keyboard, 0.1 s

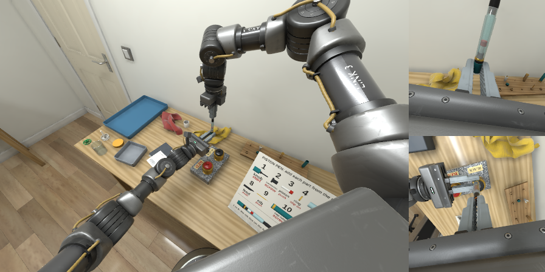R 37 441 518, 1 100 1, 63 -1 78, 4. L 35 559 516, 70 2 71, 71 0 -70, 12. Base. Head -20 48. Camera 749, 0 74 67, 100 0 0

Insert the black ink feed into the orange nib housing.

R> x4 L> x12
